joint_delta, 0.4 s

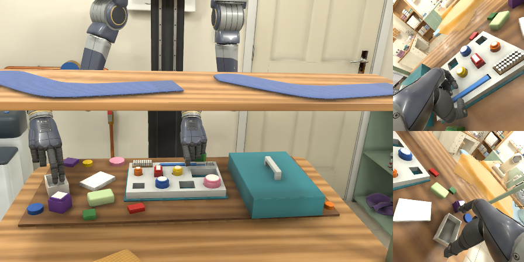R joints 47 28 -30 84 36 -77 -36, 531 -323 75, 0 1 -100, 93 36 0, 95, tips 15 -9 124, 23 99 126, 6 103 125, -10 40 66, -22 39 60. L joints 6 6 -41 101 -18 -75 34, 438 42 41, 0 1 -100, -100 2 0, 14, tips 18 -26 107, 17 -67 108, 6 -43 68, -10 -41 60, -22 -41 54. Torso joints 688. Base. Camera 1468 -67 541, -93 12 -35, 11 99 4

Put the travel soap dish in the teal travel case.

R501497500501499505497501t500500501i500504498m500500500r500500500l500500500 L504573523609571352428498t500498500i500502500m500500505r500500503l501501505 B500500500
